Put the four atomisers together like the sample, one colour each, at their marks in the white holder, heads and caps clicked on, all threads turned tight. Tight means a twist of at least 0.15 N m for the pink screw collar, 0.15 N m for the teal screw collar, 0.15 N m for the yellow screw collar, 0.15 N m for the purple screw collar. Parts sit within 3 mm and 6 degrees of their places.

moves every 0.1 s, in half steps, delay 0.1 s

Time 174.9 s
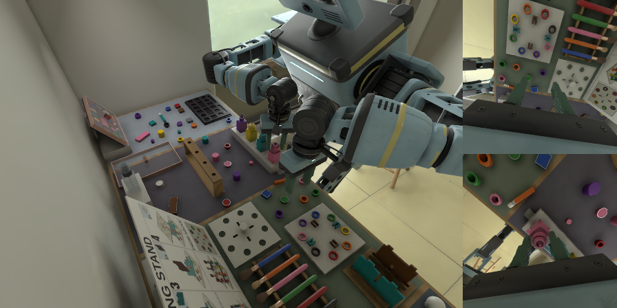C543 R533645412500600500401500487036e482594469 L539625353500600500415500448048e608569319

R500498500498384499500
R500500500500386500500
R500500500500384500500e498490501
R500500500500382500500
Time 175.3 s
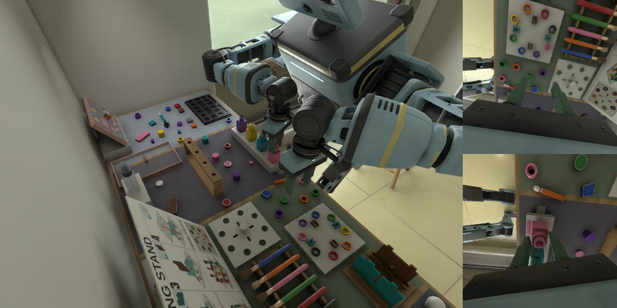C543 R533645412500600500445500416036e482593470 L539625353500600500415500448048e608569319

R500500500500382500500
R500500500500384500500
R500500500500386500500e501490498
R500500500500386500500
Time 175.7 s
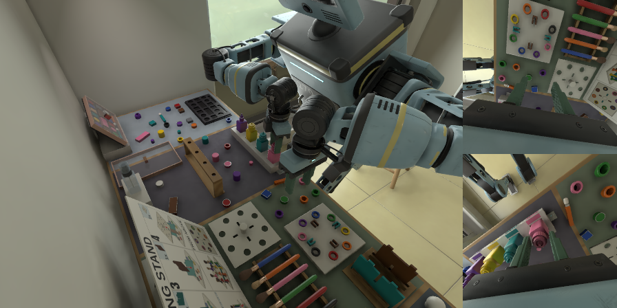C543 R533645412500600500530500405036e482592469 L538625353500600500415500448048e608569319

R500500500500384500500
R500500500500410500500
R500500500498456499500
R500500500498488499483
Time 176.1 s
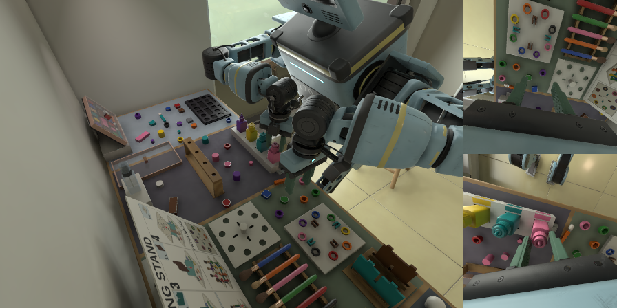C543 R533645412500600500589500454036e482590469 L538625353500600500415500448048e608569319

hold
hold
hold
R500500500502526501500
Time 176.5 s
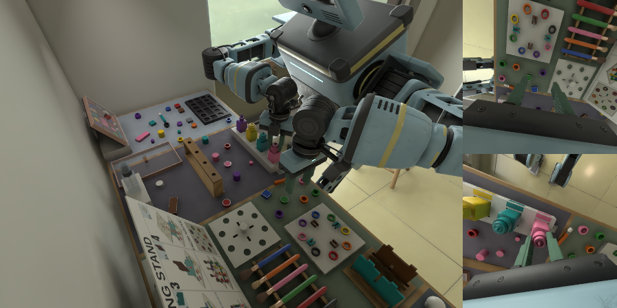C543 R533645412500600499591500459026e482591470 L538625353500600500415500448048e608569319

R500500500502572501500e500500500
R500502500500604500490
R500502500500616500500
R500502500500618500500e500502500
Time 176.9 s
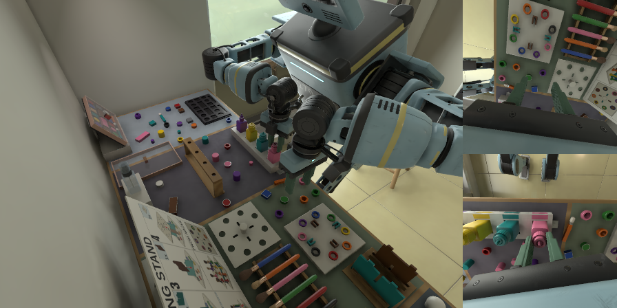C543 R533645412500600500564500423026e482591469 L539625353500600500415500448048e608569319

R501502498500616500500
R501502498500616500500
R501502498500616500500
R501502498500616500500e500504500
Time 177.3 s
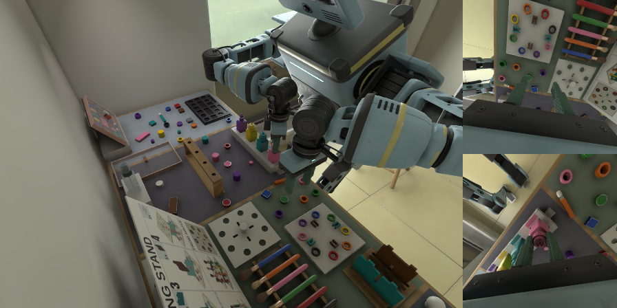C543 R533645412500600500481500402026e482592469 L539625353500600500415500448048e608569319

R501502498498616499500
R501502498498616499500
R500502500500616500500
R500502500500618500500
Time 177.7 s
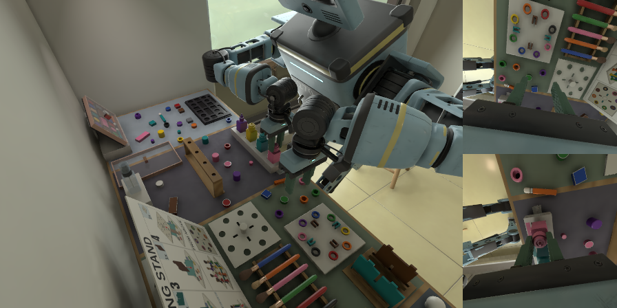C543 R533645412500600500408500461026e482594469 L538625353500600500415500448048e608569319

R500502500500616500500e499506502
R500502500500616500500
R500502500500616500500
R500502500500616500500
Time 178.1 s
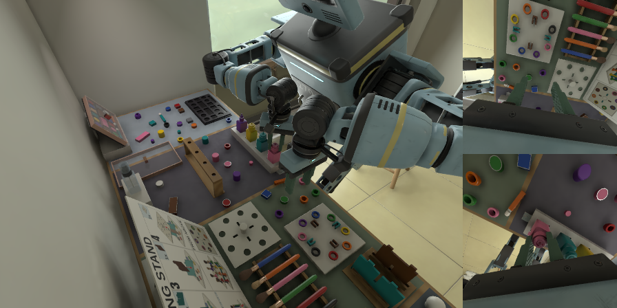C543 R533645412500600500407500536026e482595469 L539625353500600500415500448048e608569319

R500502500500616500500
R500502500500616500500e499508502
R498502499500616500500
R498502499500616500500
